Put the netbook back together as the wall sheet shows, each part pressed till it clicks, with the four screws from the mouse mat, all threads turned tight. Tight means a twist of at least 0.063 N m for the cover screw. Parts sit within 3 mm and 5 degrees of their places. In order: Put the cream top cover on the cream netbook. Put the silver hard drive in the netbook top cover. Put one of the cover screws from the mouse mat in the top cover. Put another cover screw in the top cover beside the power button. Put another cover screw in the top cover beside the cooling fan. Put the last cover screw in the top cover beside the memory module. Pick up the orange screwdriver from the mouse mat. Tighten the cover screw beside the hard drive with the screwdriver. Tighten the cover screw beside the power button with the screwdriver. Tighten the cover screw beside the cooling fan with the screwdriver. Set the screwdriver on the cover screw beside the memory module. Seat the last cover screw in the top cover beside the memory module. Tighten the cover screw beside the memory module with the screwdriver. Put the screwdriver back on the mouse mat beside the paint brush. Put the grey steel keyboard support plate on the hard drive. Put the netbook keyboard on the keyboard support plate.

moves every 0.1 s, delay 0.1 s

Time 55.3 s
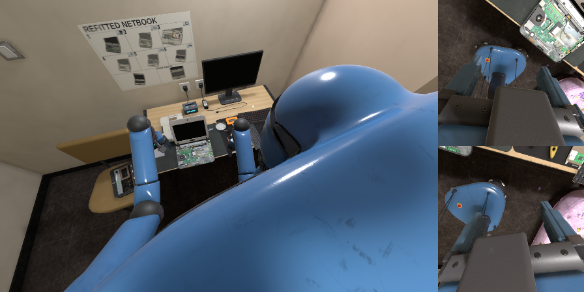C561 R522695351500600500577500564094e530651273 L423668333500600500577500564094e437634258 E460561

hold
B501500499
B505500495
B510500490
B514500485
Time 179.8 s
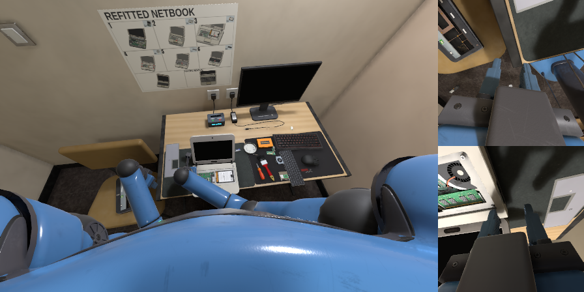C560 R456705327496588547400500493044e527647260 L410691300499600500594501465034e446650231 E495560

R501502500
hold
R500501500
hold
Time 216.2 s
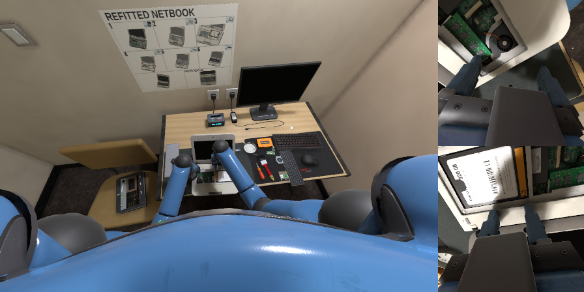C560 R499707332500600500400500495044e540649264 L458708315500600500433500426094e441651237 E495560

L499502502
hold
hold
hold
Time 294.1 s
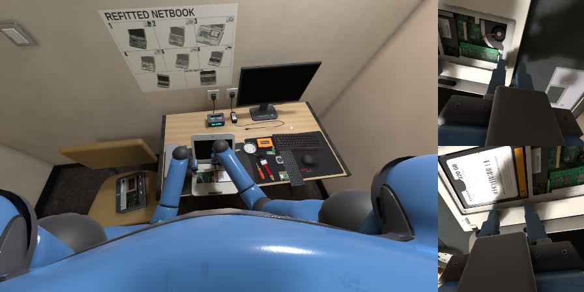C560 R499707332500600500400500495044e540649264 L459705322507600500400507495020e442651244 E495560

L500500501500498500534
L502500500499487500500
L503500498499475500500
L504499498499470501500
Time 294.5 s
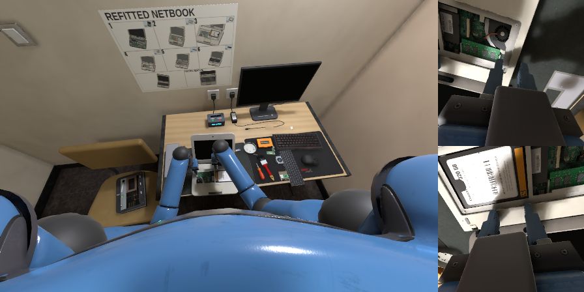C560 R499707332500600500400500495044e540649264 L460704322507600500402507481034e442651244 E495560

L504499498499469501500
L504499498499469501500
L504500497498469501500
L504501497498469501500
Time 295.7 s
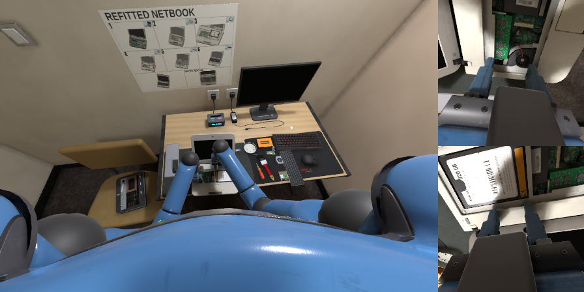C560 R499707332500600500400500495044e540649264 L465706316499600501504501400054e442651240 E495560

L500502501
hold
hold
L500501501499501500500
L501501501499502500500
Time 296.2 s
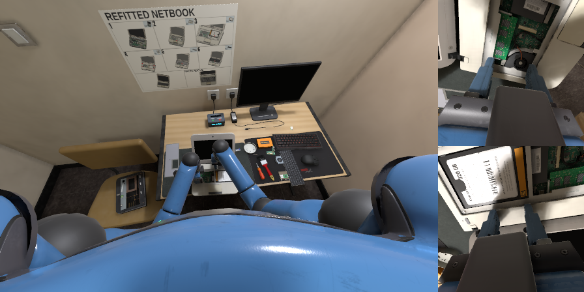C560 R499707332500600500400500495044e540649264 L466706316500600500515500401054e442651240 E495560

L501502501
L500503501
L500504501
L500504502
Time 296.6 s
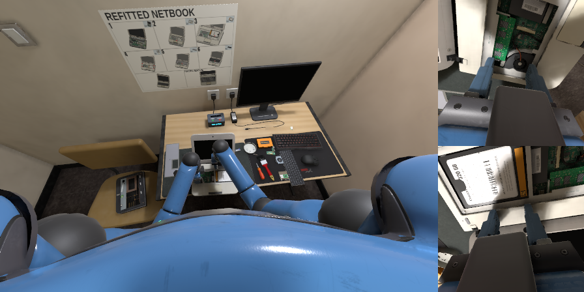C560 R499707332500600500400500495044e540649264 L466707316499600500513500401054e442651240 E495560

L500503502
L499503501
hold
L500502501
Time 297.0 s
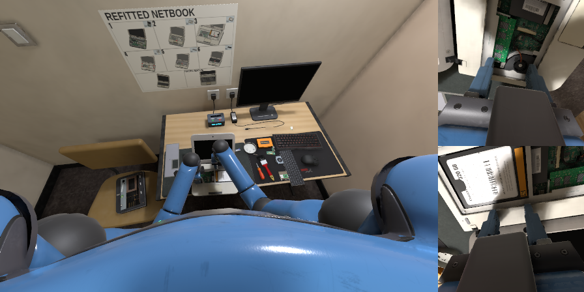C560 R499707332500600500400500495044e540649264 L466708316500600500513500401054e442651240 E495560

L500502502
L500502502
hold
hold
L500502502500500500513
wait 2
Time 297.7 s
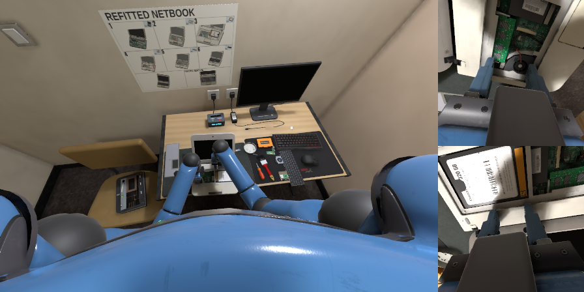C560 R499707332500600500400500495044e540649264 L466708316499600500513500401054e442651240 E495560

hold
hold
hold
hold
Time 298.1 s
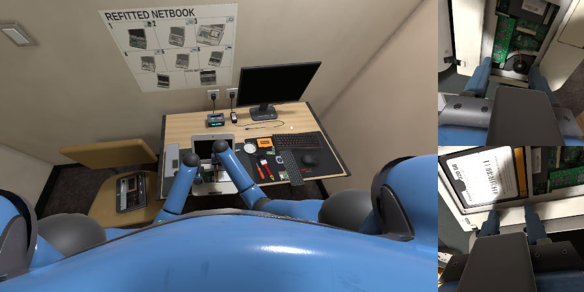C560 R499707332500600500400500495044e540649264 L466708316499600500513500401062e441651240 E495560

hold
hold
hold
hold
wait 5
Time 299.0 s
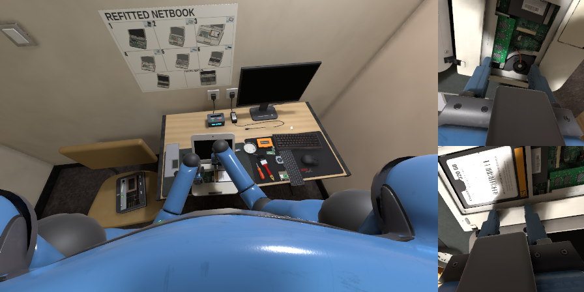C560 R499707332500600500400500495044e540649264 L466708316499600500513500401062e442651240 E495560

hold
hold
hold
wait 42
L500501502501500500500
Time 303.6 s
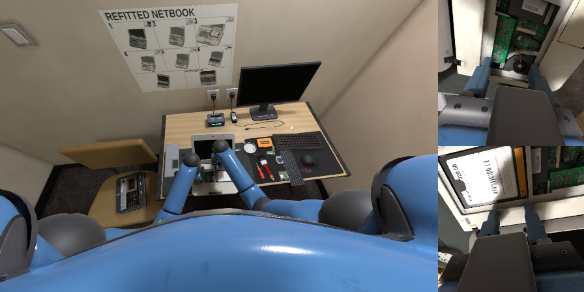C560 R499707332500600500400500495044e540649264 L466708316499600500513500401062e441651240 E495560

hold
hold
hold
L500500502502500500500
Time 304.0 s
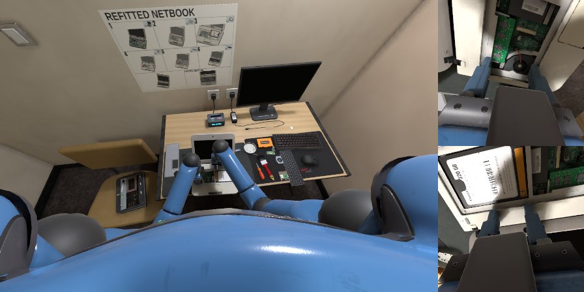C560 R499707332500600500400500495044e540649264 L466708315499600500513500401062e442651240 E495560

hold
hold
L500500502503500500500
hold
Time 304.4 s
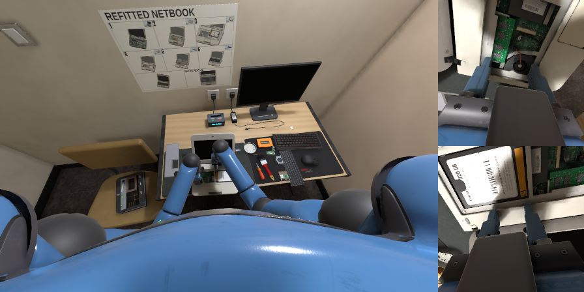C560 R499707332500600500400500495044e540649264 L466708315499600501513501401062e441651239 E495560

hold
hold
hold
hold
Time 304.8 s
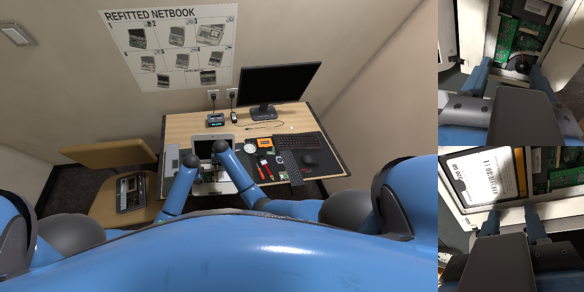C560 R499707332500600500400500495044e540649264 L466708316499600504513504401066e441651238 E495560

L500501499499499500487
L500500499
L500499499498500500500
L500499499496500499500
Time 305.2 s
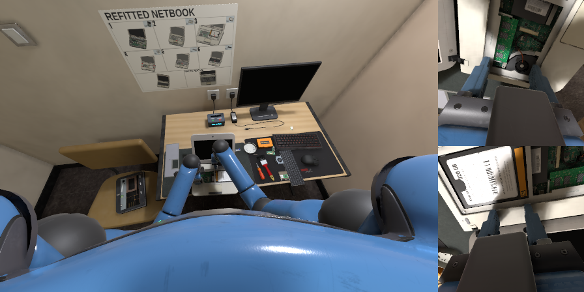C560 R499707332500600500400500495044e540649264 L466708316499600504513504401066e441651238 E495560

L499499501496500499500
L499500501496500500500
hold
hold
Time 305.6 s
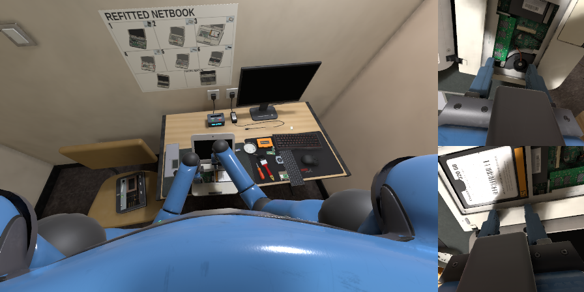C560 R499707332500600500400500495044e540649264 L466707316500600499513499401053e442651241 E495560

hold
hold
L500502501
L500503502
L500504502
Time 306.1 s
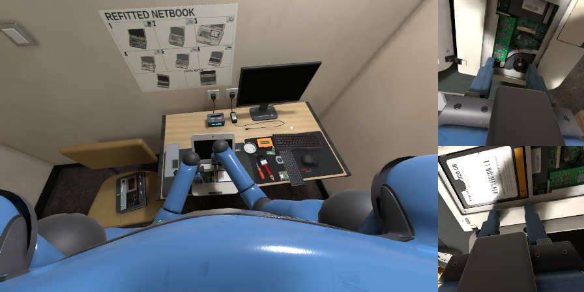C560 R499707332500600500400500495044e540649264 L466708316500600498513498401053e442651241 E495560

hold
L499502501
hold
hold
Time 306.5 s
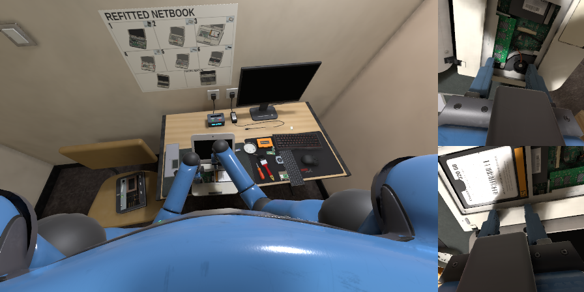C560 R499707332500600500400500495044e540649264 L466708316500600498513498401053e442651241 E495560

R500512499
R500515499
R501516499
R501517499
R501518499
hold
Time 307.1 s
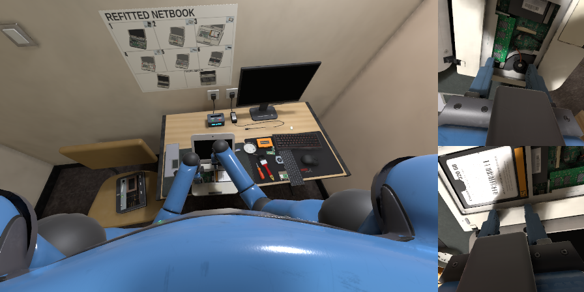C560 R499707333500600501400500495044e540649265 L466708316500600499513499401053e442651241 E495560

hold
hold
hold
L501501502
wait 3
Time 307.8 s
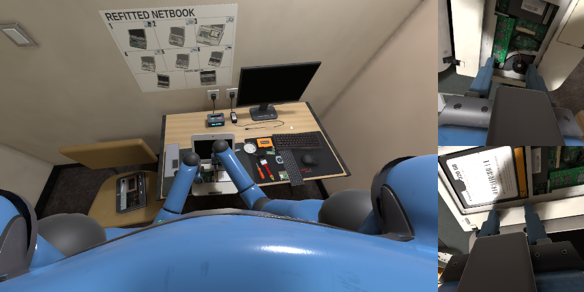C560 R499707333500600500400500495044e540649265 L466708316500600498513499401053e442651241 E495560

hold
L499502503
L500502504
hold
hold
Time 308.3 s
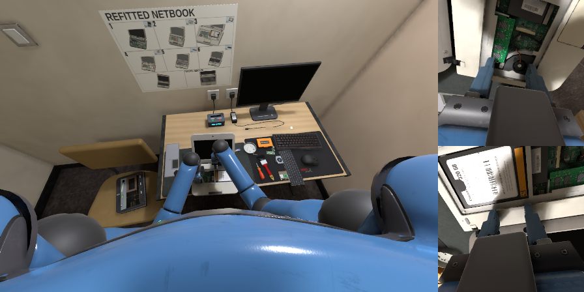C560 R499707333500600501400500495044e540649265 L466708316500600498513499401053e442651242 E495560

hold
L499502503499500500519
hold
hold
hold
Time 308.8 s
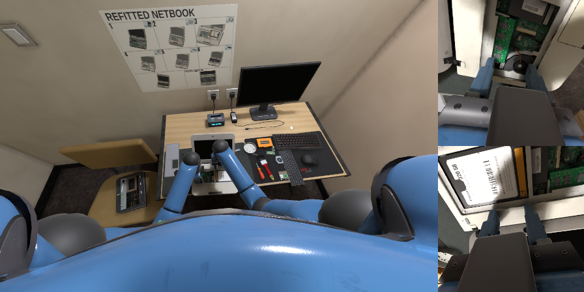C560 R499707333500600501400500495044e540649265 L466708316500600498513498401053e442651242 E495560

hold
hold
hold
hold
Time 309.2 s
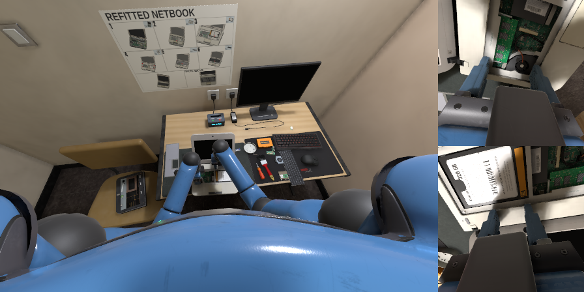C560 R499707333500600500400500495044e540649265 L466708317500600500513500401069e442651242 E495560

hold
hold
hold
hold
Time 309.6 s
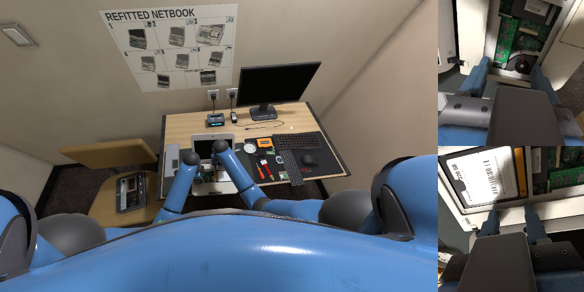C560 R499707333500600500400500495044e540649265 L466708317500600500513500401069e442651242 E495560

hold
hold
hold
hold
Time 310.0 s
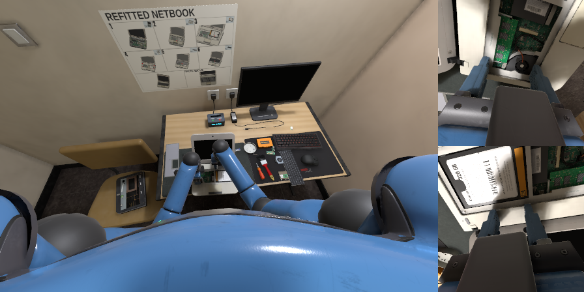C560 R499707333500600500400500495044e540649265 L466708317500600500513500401069e442651242 E495560

hold
hold
hold
L500501500
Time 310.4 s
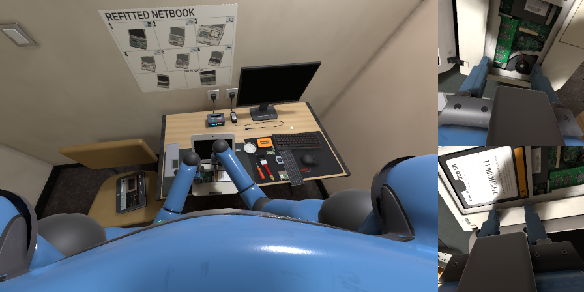C560 R499707333500600500400500495044e540649265 L466708317500600500513500401069e442651242 E495560

L500497500
L502490498
L504484497
L503486497
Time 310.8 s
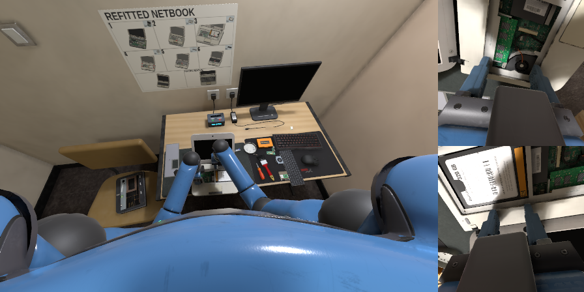C560 R499707332500600499400500494044e540649264 L467706316499600499513500401070e442651241 E495560

R500518499501500500500 L502493497
R500517500
hold
R500518500 L499502503
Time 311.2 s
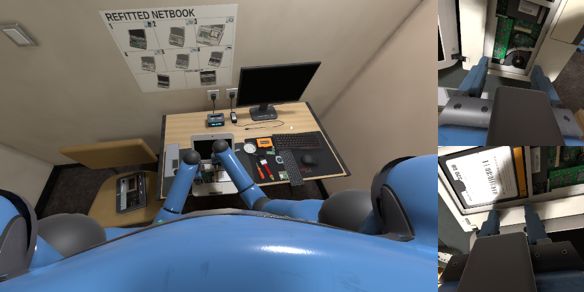C560 R498707333500600500400500494044e540649265 L467703315499600498513498401072e442651242 E495560

hold
hold
L499502502
hold
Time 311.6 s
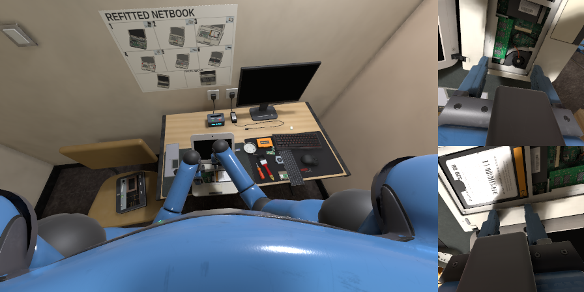C560 R499707333500600500400500494044e540649265 L467703315499600498513498401072e442651242 E495560

hold
hold
hold
hold
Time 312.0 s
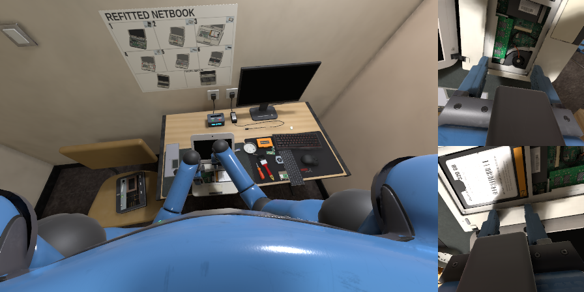C560 R499707333500600500400500494044e540649265 L467703315499600498513498401072e442651242 E495560

hold
hold
hold
hold
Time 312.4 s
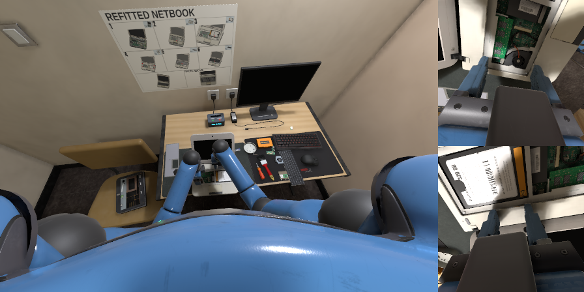C560 R499707333500600500400500494044e540649265 L467703315499600498513498401072e442651242 E495560

hold
hold
hold
hold
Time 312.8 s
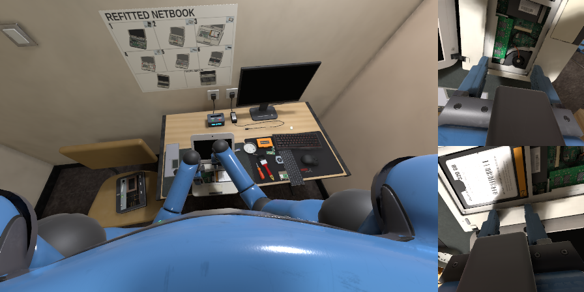C560 R499707333500600500400500494044e540649265 L467703315499600498513498401072e442651242 E495560

hold
hold
hold
hold
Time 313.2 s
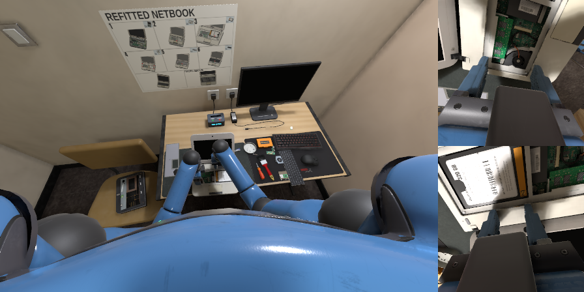C560 R499707333500600500400500494044e540649265 L467703315499600498513498401072e442651242 E495560

hold
hold
hold
hold
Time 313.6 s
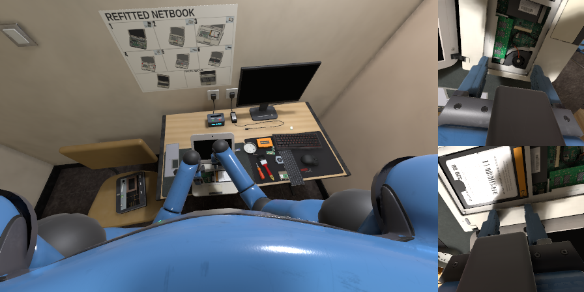C560 R499707333500600500400500494044e540649265 L467703315499600498513498401072e442651242 E495560

hold
R501511500500500500486 L499494503500500499462
R502504500500503500500 L500486503500500498500
R511499498500513502500 L502480502500500494500
R521495497501524503500 L505477502501500489500
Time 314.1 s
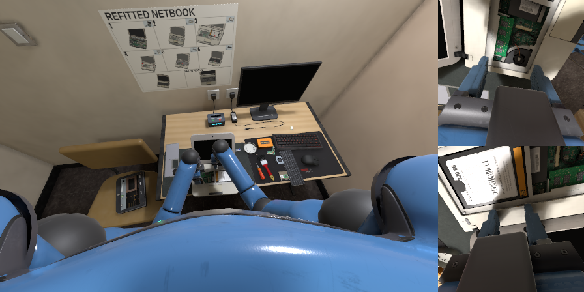C560 R499707331500600500400500496043e540649263 L467700315501600498513498401072e442651241 E495560

R527494495502533503500 L508475501501500484500
R530496495502538502500 L509475501501500481500
R530498496500539502500 L509475501501501481500
R529500498499540501500 L509475502502501481500
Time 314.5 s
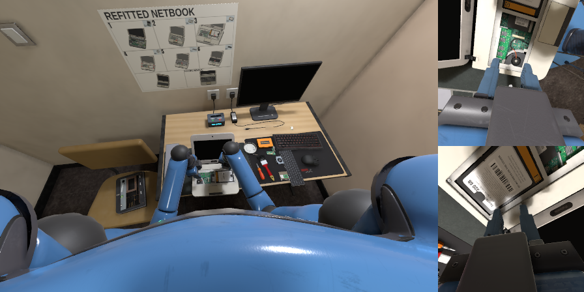C560 R510705330496600503409495541030e546651255 L470689315524597499512496401034e442651240 E495560

R528502499498540500500 L508475503503501480500
R528502499498540500500 L508475503503502480500
R528501498498540500500 L508473502503503480500
R528501498498540500500 L507473501504502481500
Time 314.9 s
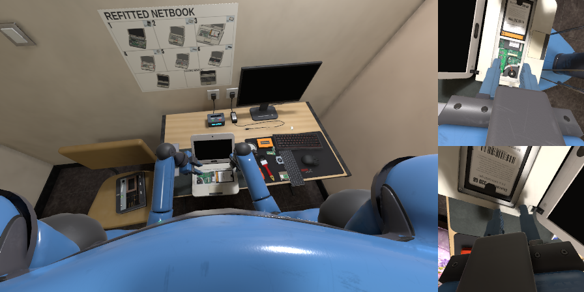C560 R523705328496600503450495586030e549651250 L474677316551586502509497400034e442651238 E495560

R527500499498540500500 L506479500503502486500
R527500499498540500500 L504487500502502490500
R527499499498540500500 L502494501
R528499499498540499500 L501499500500500498500
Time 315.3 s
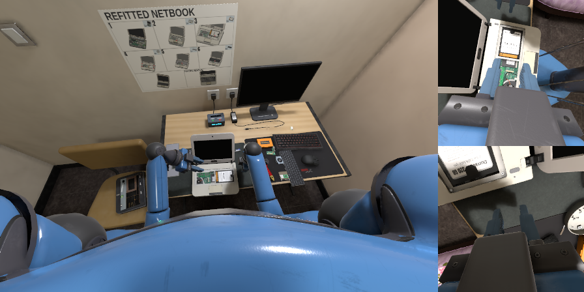C560 R535705328497600502509498600030e549651248 L477668317569572504505500400034e442651239 E495560

R527499499498540499500
R527500499499540499500
R527502498499540499500 L500500500
R527504498499540499500
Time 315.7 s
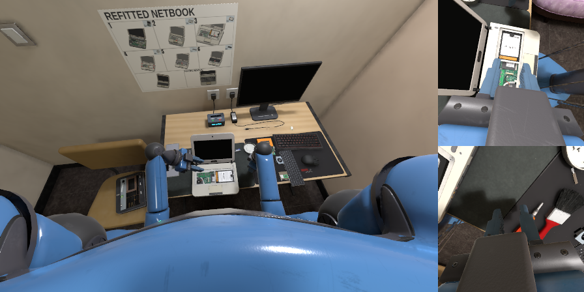C560 R547705327498600501566500576030e549651247 L477667316571571504505500400034e442651239 E495560

R524508498499536499500
R520512499499530499500
R511513499500517499500
R504512499
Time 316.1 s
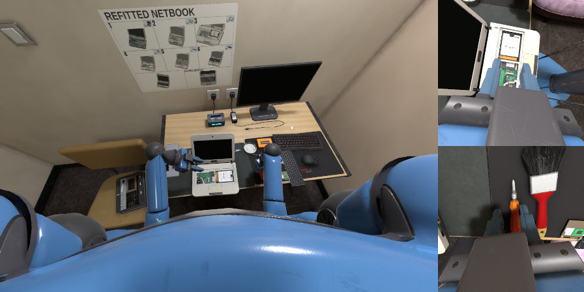C560 R558708326499600500595501530030e549651247 L477667317571571504505500400034e442651239 E495560

R500508499500501500500
hold
hold
hold
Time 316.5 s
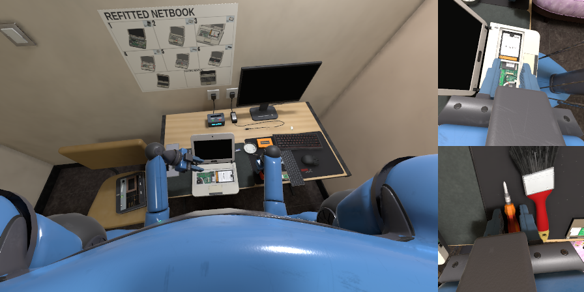C560 R559712326500600500597500525030e549651247 L477667317570571504505500400034e442651239 E495560

hold
hold
L500499498
L501499497
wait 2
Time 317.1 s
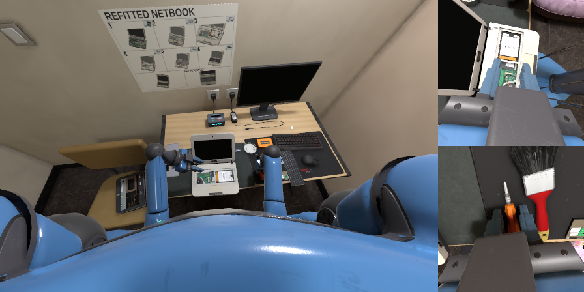C560 R559712326500600500597500525030e549651247 L477667316570571504505500400034e442651238 E495560

hold
R500497500
R500496499
R500502499
R500509499
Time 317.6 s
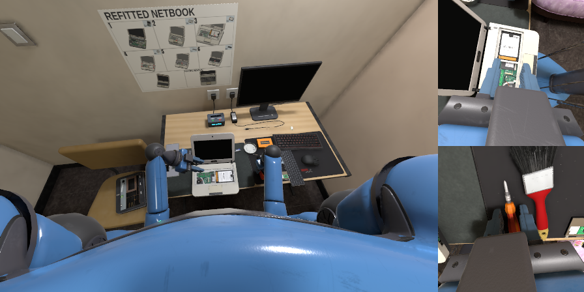C560 R559711326500600500597500525030e549651247 L477667316570571504505500400034e442651238 E495560

R500508500
hold
hold
hold
R500499500500500500470
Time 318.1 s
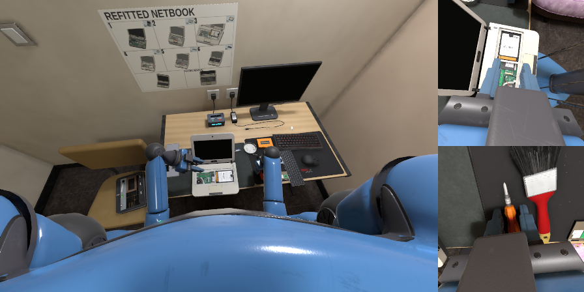C560 R559713326500600500597500525030e549651247 L477667316570571504505500400034e442651238 E495560

hold
hold
hold
hold
hold
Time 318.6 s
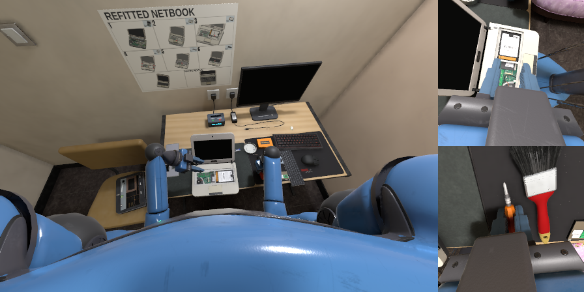C560 R559713326500600500597500525016e549651247 L477667316570571504505500400034e442651238 E495560

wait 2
R500493500 L509510500500499501500
R500485500500501500500 L518520501500499502500
R496479499500504501500 L521524500500499503500
R489478498499509504500 L519522501
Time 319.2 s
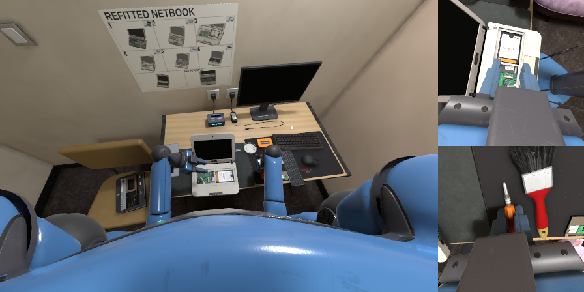C560 R558709326500600500597501524016e549651247 L482673316569572504506500400034e442651236 E495560

R479481497498517507500 L511513500500500501500
R470486496497524511500 L503504500
R465492495495528513500
R463495494494529513500
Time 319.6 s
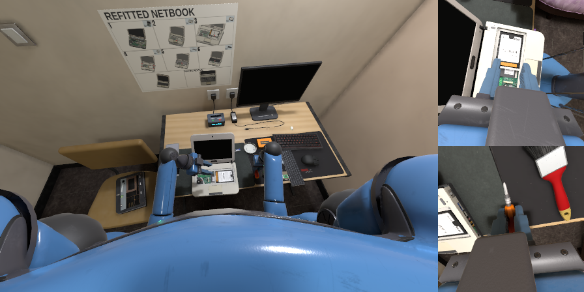C560 R548702325487599499599513495016e549651246 L486678316568573504506500400034e442651235 E495560

R463496494493528513500
R463497494491528513500
R463496494490528514500
R463495494489528513500
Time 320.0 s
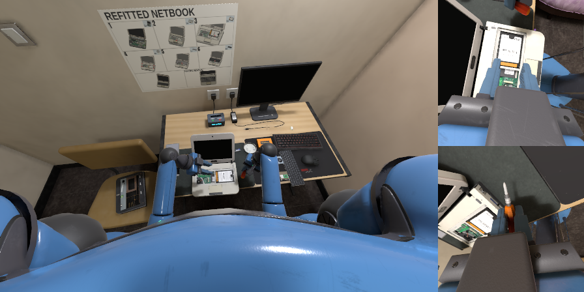C560 R532700322467594497583527452016e549651245 L486678316568573504506500400034e442651236 E495560

R463493494487527513500
R463491494485527513500
R464491494484526513500
R464492494483525513500
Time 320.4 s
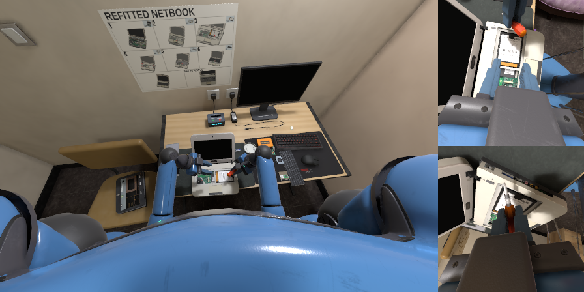C560 R515696320449586496550526418016e550651243 L486678316568573504506500400034e442651235 E495560

R465492494481524513500
R467491495481523512500
R474492496485518509500
R482495497489512506500
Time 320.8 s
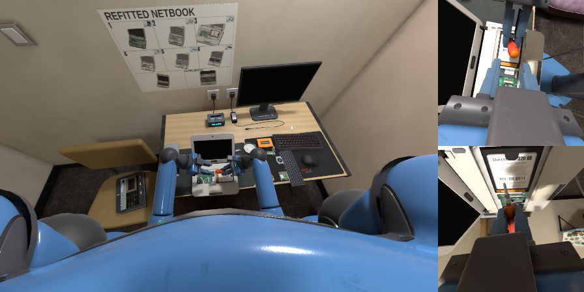C560 R501693317433574495515507401016e550651241 L486678316568573504506500400034e442651235 E495560

R491497499494507504500
R497499500
hold
hold
